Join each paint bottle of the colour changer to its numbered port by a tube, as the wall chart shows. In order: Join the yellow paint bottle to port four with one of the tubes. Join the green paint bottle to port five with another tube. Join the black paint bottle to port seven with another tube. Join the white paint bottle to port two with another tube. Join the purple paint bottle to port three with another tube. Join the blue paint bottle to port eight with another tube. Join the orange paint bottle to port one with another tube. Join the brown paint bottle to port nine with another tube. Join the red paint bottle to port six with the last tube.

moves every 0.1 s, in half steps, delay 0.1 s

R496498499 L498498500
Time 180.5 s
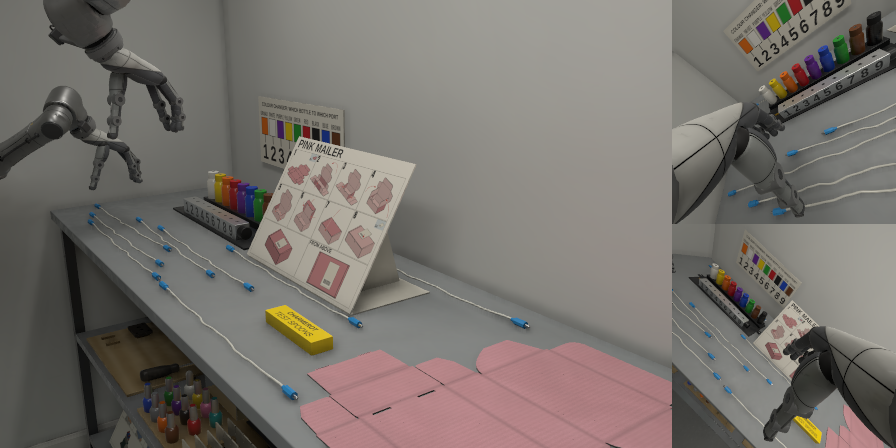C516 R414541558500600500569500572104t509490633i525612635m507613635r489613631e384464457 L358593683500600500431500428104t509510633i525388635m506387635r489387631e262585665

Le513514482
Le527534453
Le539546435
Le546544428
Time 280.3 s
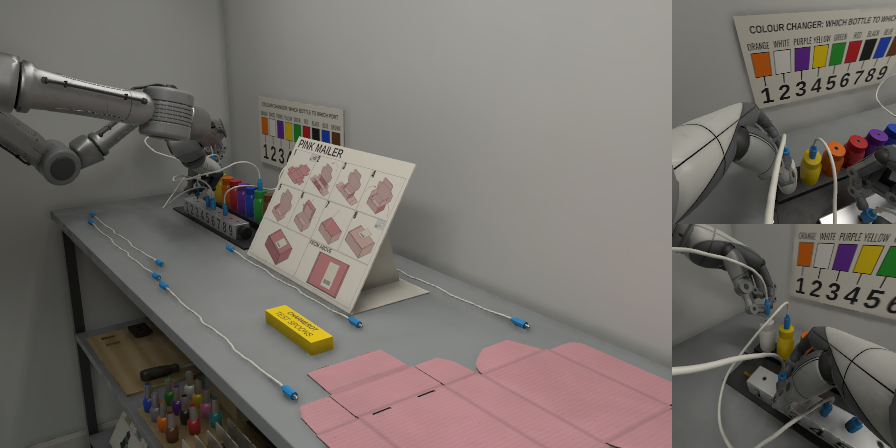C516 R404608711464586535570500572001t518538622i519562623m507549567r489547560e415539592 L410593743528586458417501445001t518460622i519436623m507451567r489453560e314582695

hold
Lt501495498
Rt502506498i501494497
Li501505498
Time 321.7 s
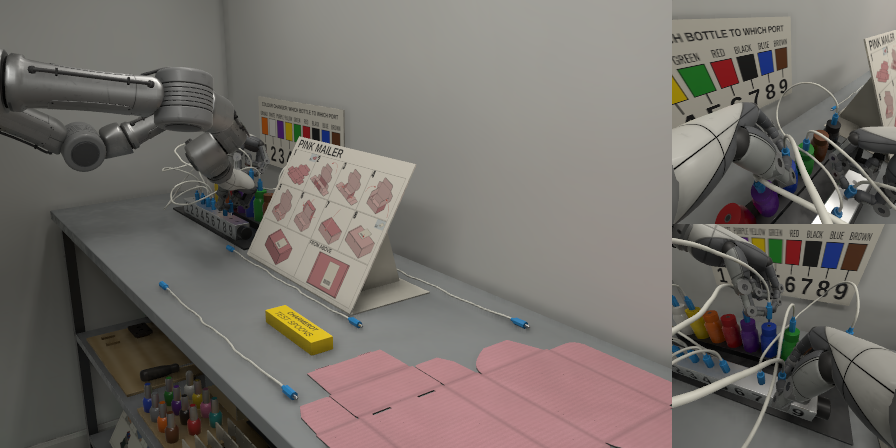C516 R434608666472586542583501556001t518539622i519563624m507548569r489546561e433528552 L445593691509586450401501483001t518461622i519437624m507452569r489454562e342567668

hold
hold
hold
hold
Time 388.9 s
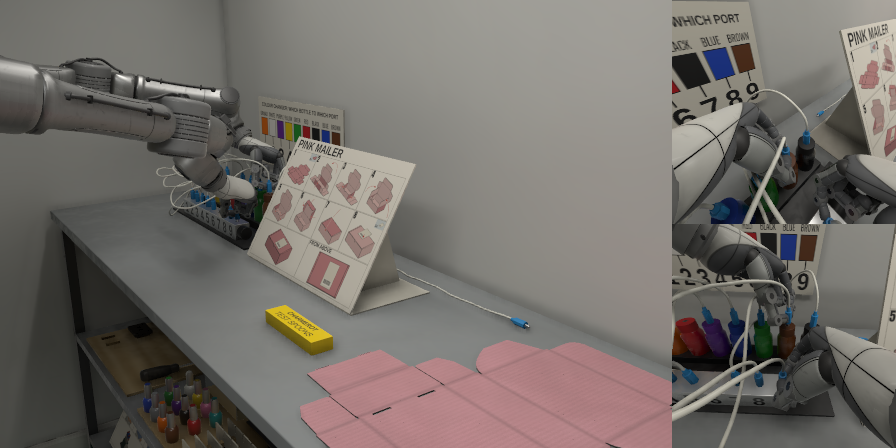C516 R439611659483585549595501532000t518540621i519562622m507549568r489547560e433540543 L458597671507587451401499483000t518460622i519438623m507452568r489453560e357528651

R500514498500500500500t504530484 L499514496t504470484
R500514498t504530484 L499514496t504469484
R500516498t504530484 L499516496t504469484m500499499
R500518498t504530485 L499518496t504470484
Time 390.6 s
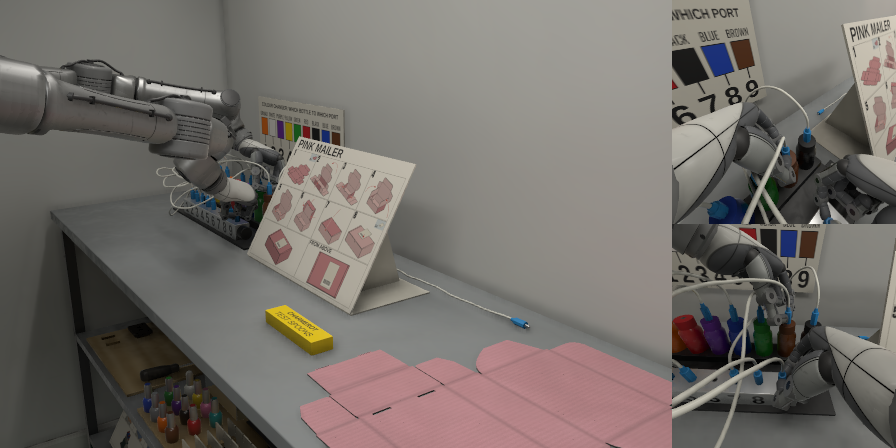C516 R439612659483585549595501532000t518540622i519562623m507549567r489547560e433540543 L458598671506587451401498483000t518460622i519438623m507451567r489453560e356529652

Rt500499500i500499500 Lt500491495i501509494m499501506r500503506
Ri500501500 Lt499505500i499495500m500503509r500501508
Rt500499499 Lt499508500i499492501m500501507r500500507
Ri500501499 Lt499509501i499492502r500501506
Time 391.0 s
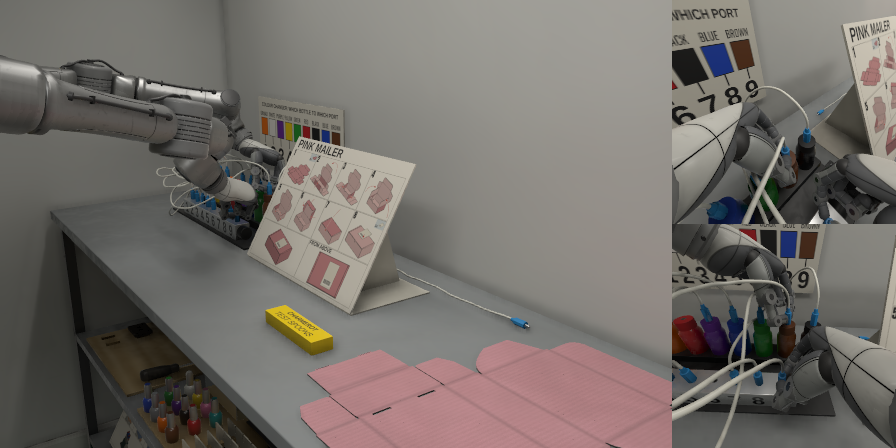C516 R439612659483585549595501532003t518538622i519564623m507549567r489547560e433540543 L458598671507587451401498483002t518463622i519435623m507454575r489455567e356529652

Rt500499500i500502500 Lt499505501i499496501m500500502
Rt499495500i499505500m500499503r500499502 Lt500501500m500500504
Rt499493500i499505500m500498507r500499505 Li500501500
Rt499495500m500498508r500499506
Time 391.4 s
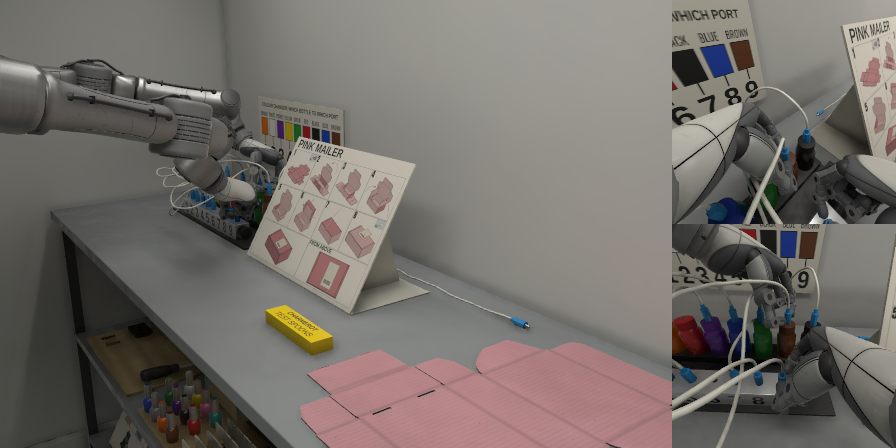C516 R439612659483585549595501532007t517535622i518568623m507548569r489546561e433540543 L458598671507587451401498483011t516469622i518429624m507453579r489457571e356529652

R499494496t500499500m500499507r500499506 L497496495
R505468480m500500505r500499505e522494485 L496484501
R511436461m500501504r500498504 L494468511
R517416448 L496456516
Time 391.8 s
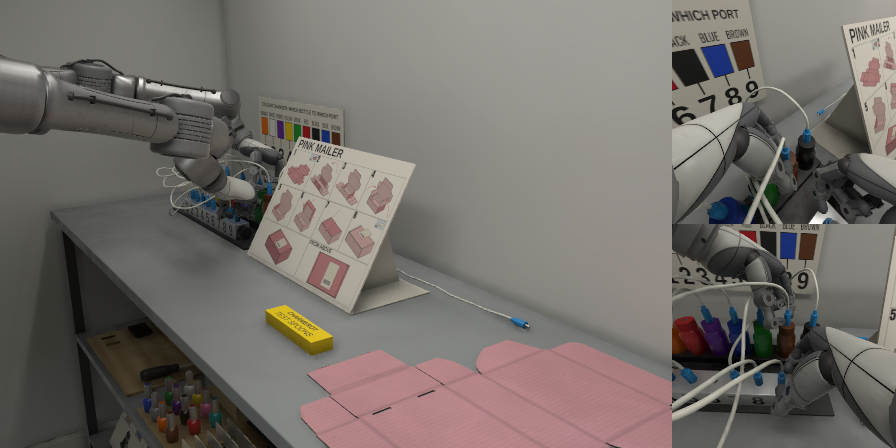C516 R439608657483585549595500531010t517532622i518570623m507546578r489545569e439537539 L458597672507587451401498483011t517468622i518430624m507453580r489457571e356527652

R515410448 L496454514e519482491
R512408455500498500500r500500501 L494448511e515478494
R509404463498498498500 L494438511502500498500e504472499
R506402475498498498500 L495426505504498499500e493460505
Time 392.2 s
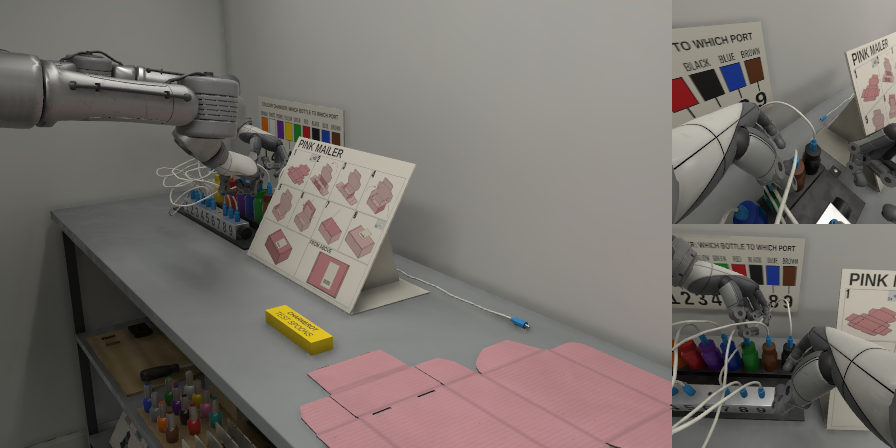C516 R443590647484585550595500532011t517532622i518570623m507547580r489543571e450525531 L457587675507587451401498483011t517468622i518430624m507453580r489457571e355522653

R502396484499498496500 L496412501506496497500
R499396490497498494500 L497404495506496497500
R499398494497498494500 L497402494506496497500
R498430498 L497432494
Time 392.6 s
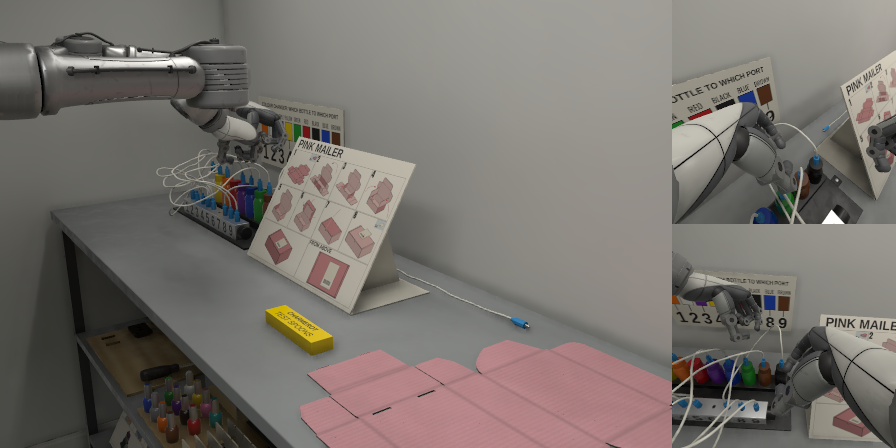C516 R443569644487586549594496533011t517532622i518570623m507547580r489543571e452512529 L457569677510589455402501481011t517468622i518430624m507453580r489457571e349509656

R500470498
L501496496
hold
R499498496 L496498497
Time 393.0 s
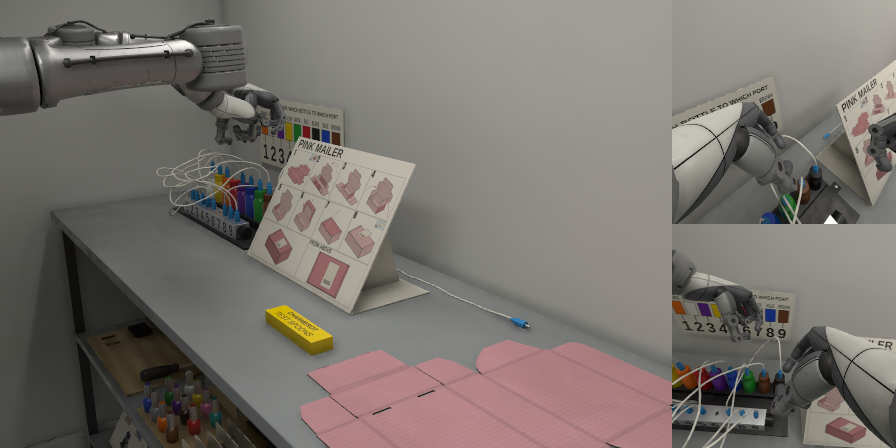C516 R444563645487587548594496533011t517532622i518570623m507547580r489543571e452510529 L457563677510589456402502480011t517468622i518430624m507453580r489457571e348508656

R488490486499500496500 L460490509505498497500e468486512
R477484479499498492500 L420482521509494495500e421474527
R467478475498498488500 L393476531511494495500e397474528
R467478475498498488500 L388478533511494495500e394478520
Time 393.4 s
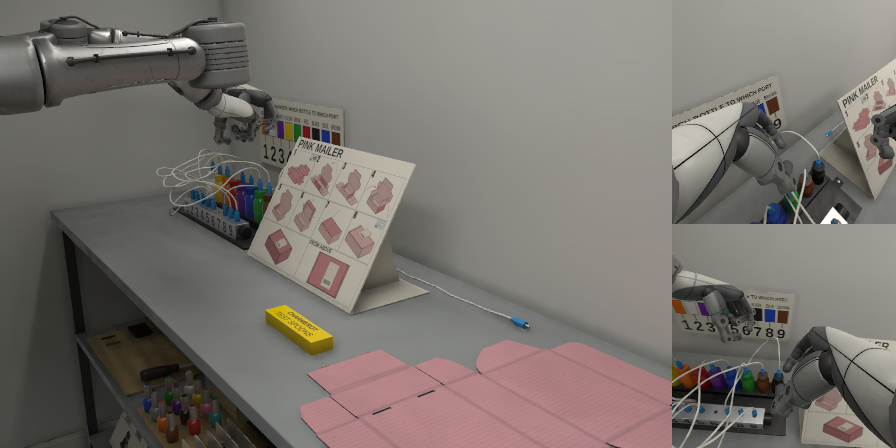C516 R441561642490587548594492534011t517532622i518570623m507547580r489543571e452506528 L447561680513591460403505478011t517468622i518430624m507453580r489457571e332502661

R471480476497498490500 L392478533511494495500e399478512
R475482476497498490500 L397480532511494495500e404482507
R473482476495498489500 L397480532509494495500e405482499
R471482476495498489500 L394480534509494495500
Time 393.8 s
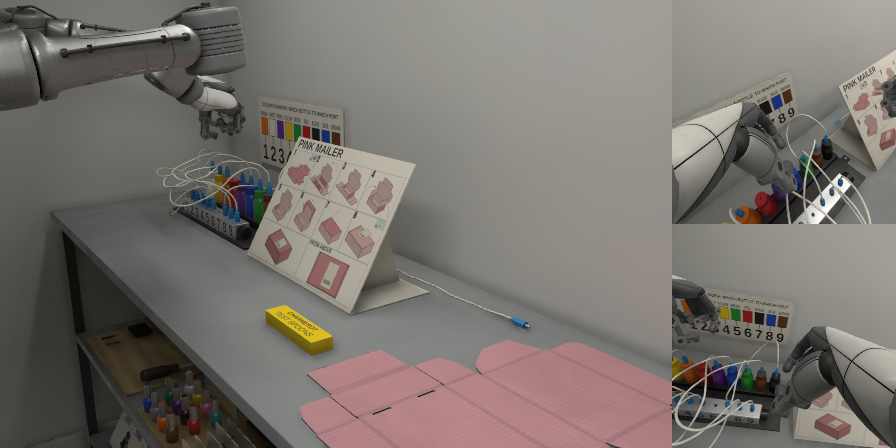C516 R435557638497589546592485535011t517532622i518570623m507547580r489543571e452501528 L425557688519593469404511474011t517468622i518430624m507453580r489457571e309497662

R469478475497498490500 L394478534511494495500
R469480473497498490500 L392480533510494497500
R471480474495498489500 L395480532508494497500
R473480476495498489500 L395480532509494495500
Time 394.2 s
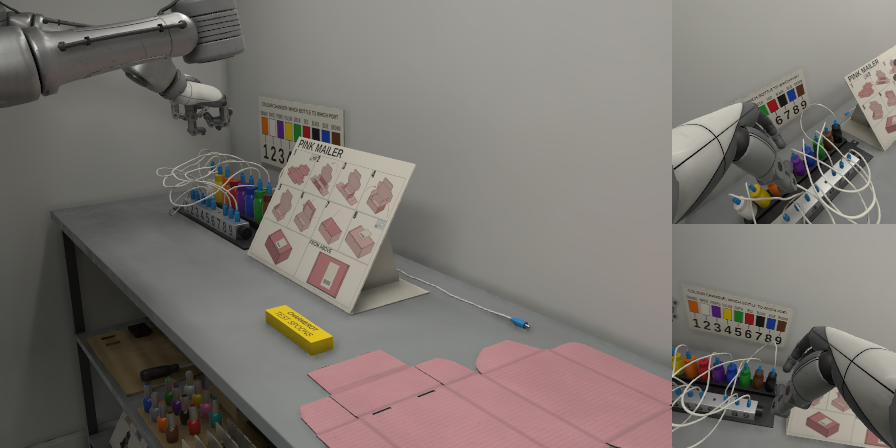C516 R429554633503590544590479537011t517532622i518570623m507547580r489543571e450496529 L402553697524594477406516470011t517468622i518430624m507453580r489457571e289494659

R471480476497498490500 L397480532511494495500
R469482475497498490500e491488507 L394480534511494495500
R471482476495498489500 L395480532509494495500
R471480476495498489500 L397478532509492495500
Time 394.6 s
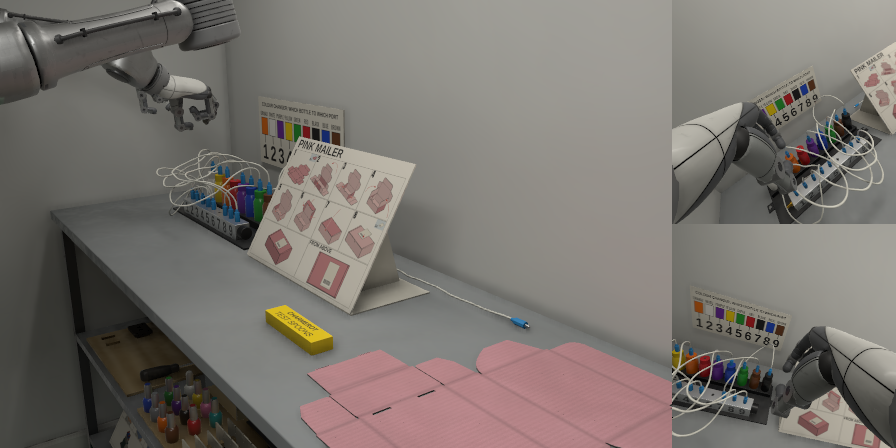C516 R423550628509590542588472539011t517532622i518570623m507547580r489543571e448492530 L380550705528595486408523467011t517468622i518430624m507453580r489457571e272490652

R471480476497498490500 L396480534510492497500
R471482476497496492500 L399480532510494497500
R480488481497498494500 L428484520506496497500
L471492506
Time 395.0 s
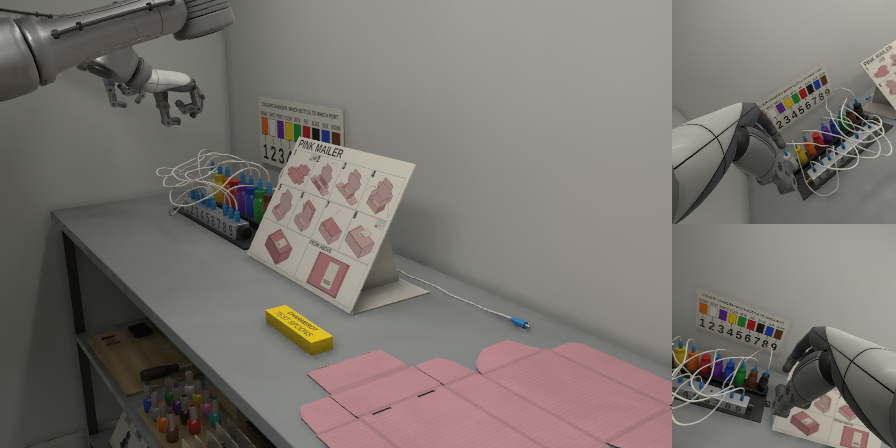C516 R418546624515590540585467542011t517532622i518570623m507547580r489543571e446487531 L359546713532595494411528464011t517468622i518430624m507453580r489457571e262487645

L498498500
R502500498
hold
hold
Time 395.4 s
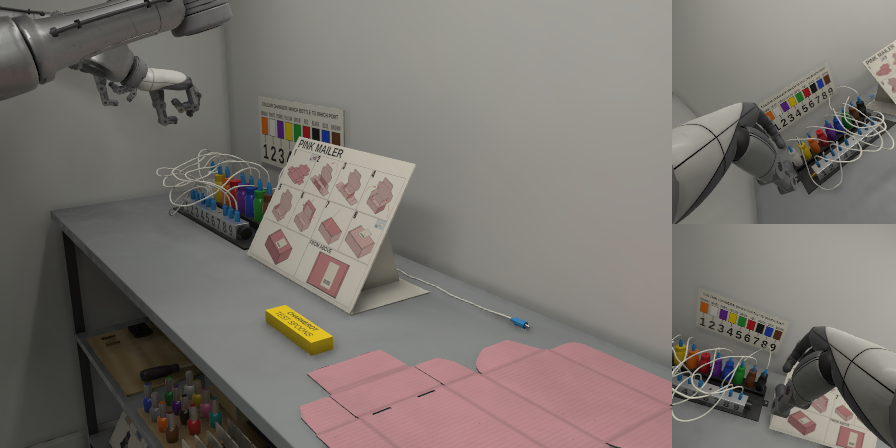C516 R418546624516590540585467542011t517532622i518570623m507547580r489543571e446487531 L358546713532594494411528464011t517468622i518430624m507453580r489457571e262487645

R495496495
R495496495 L497496495
hold
R498498498
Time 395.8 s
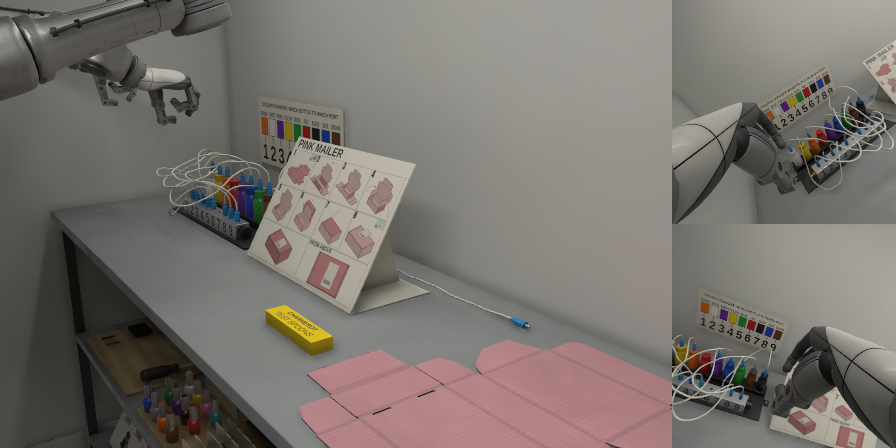C516 R417546623516590540585467542011t517532622i518570623m507547580r489543571e445487531 L357546713532594494411528464011t517468622i518430624m507453580r489457571e262487645

hold
hold
B500499500
B501494500
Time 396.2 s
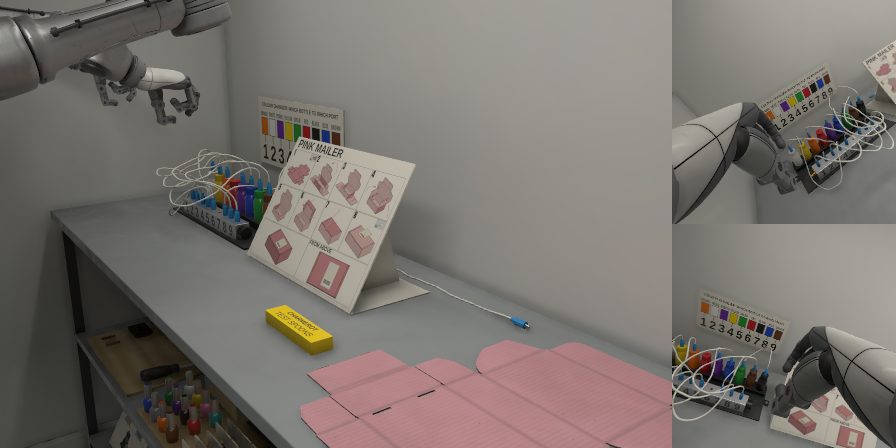C516 R417546624516590540585467542011t517532622i518570623m507547580r489543571e445487531 L357546713532594494411528464011t517468622i518430624m507453580r489457571e262487645

B504485500
B506475500
B508466500
B510457500
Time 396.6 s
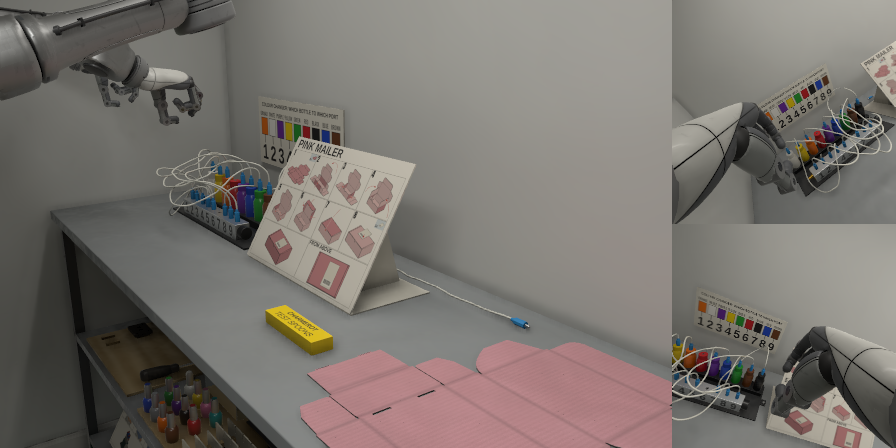C516 R422546619516590540585467542011t517532622i518570623m507547580r489543571e453487524 L363546709532594494411528464011t517468622i518430624m507453580r489457571e269487638

B513450500
B514444500
R498498498 B515439500
B515435500
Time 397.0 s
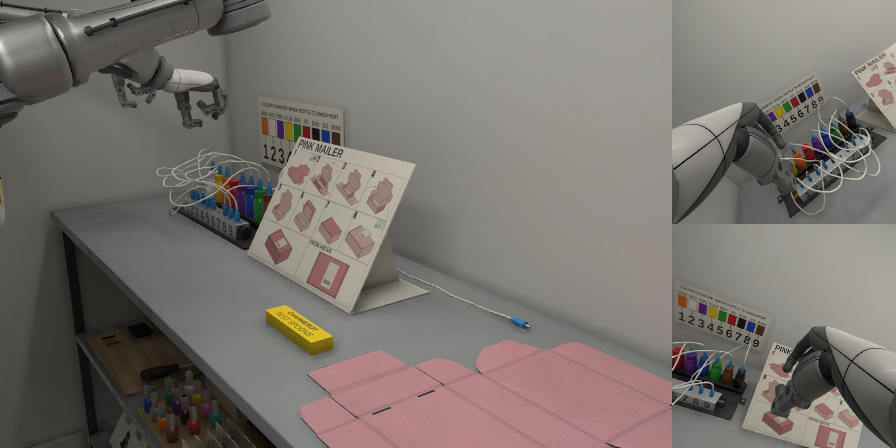C516 R439546603516590540585467542011t517532622i518570623m507547580r489543571e470487508 L380546693532594494411528464011t517468622i518430624m507453580r489457571e286487622

B516432500
B517431500
B517432500
B516433500
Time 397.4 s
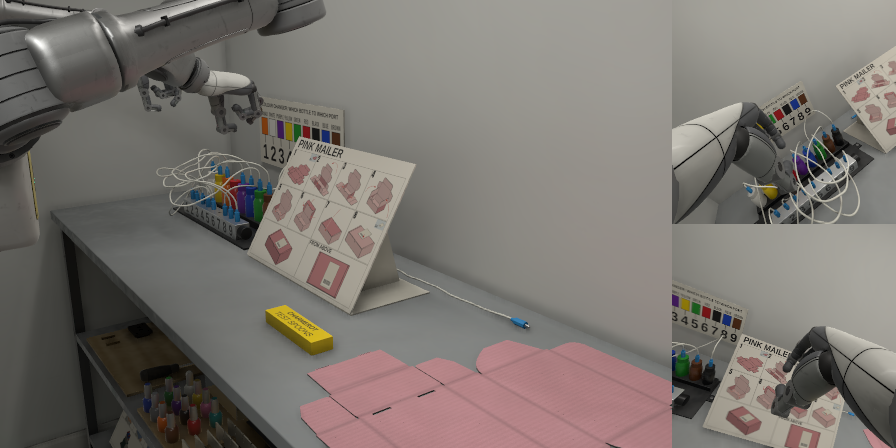C516 R461546583516590540585467542011t517532622i518570623m507547580r489543571e492487488 L401546672532594494411528464011t517468622i518430624m507453580r489457571e308487602

B515437500
B514441500
B513447500
B512454500
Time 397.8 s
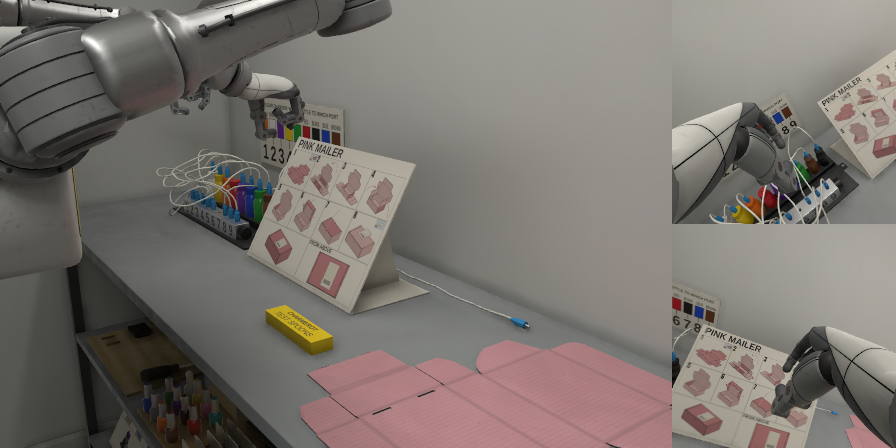C516 R480546564516590540585467542011t517532622i518570623m507547580r489543571e511487471 L421546654532595494411528464011t517468622i518430624m507453580r489457571e327487584

B510462500
B507470500
B504479500
B502490500
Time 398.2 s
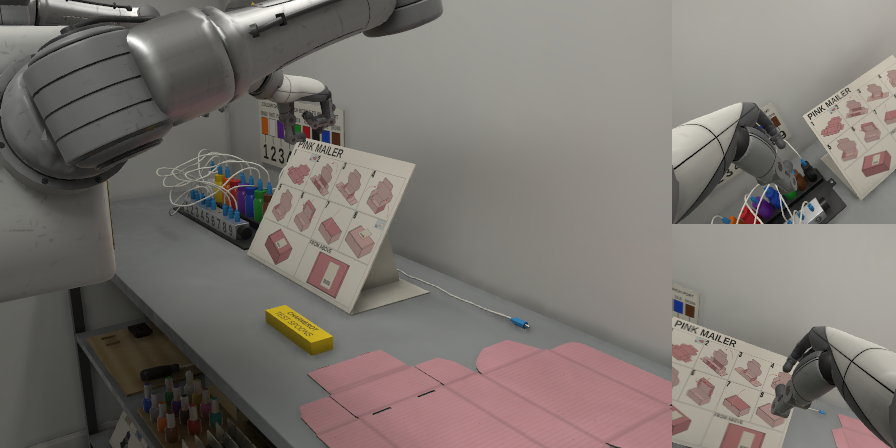C516 R492546554515590540585467542011t517532622i518570623m507547580r489543571e520487462 L433546644532595494411528464011t517468622i518430624m507453580r489457571e337487575

hold
hold
hold
hold
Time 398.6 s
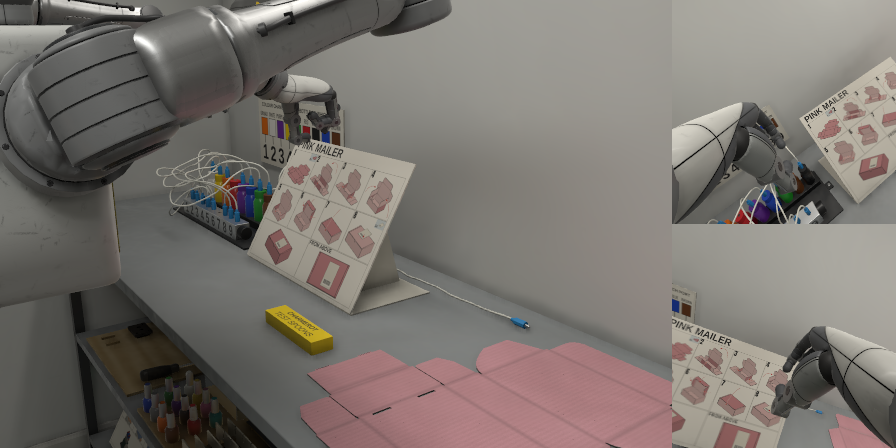C516 R492546554516590540585467542011t517532622i518570623m507547580r489543571e521487461 L433546643532594494411528464011t517468622i518430624m507453580r489457571e338487574

hold
hold
hold
hold
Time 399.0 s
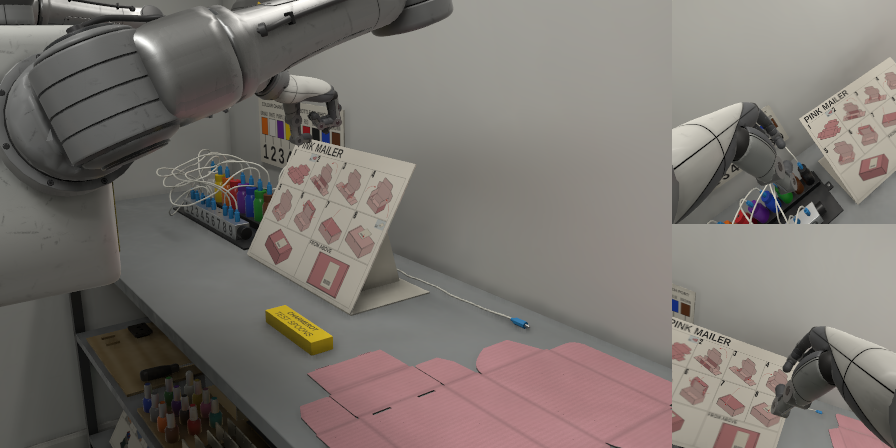C516 R493546553516590540585467542011t517532622i518570623m507547580r489543571e521487461 L434546643532595494411528464011t517468622i518430624m507453580r489457571e338487574

hold
hold
R538484485494498501500 L535492467502496500500
R578470477488498502500 L567486439504494501500
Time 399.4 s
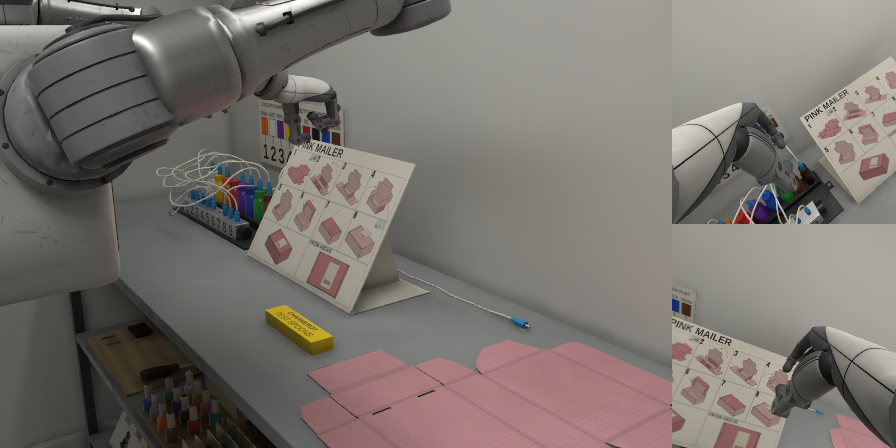C516 R493546553516590540585467542011t517532622i518570623m507547580r489543571e521487461 L433546643532594494411528464011t517468622i518430624m507453580r489457571e337487574

R603470470486498502500 L581484425506494501500
R607482469488498502500 L579484426506494501500
R605490470488498502500 L574488432506494499500
R605492472488498502500 L572488435504494499500
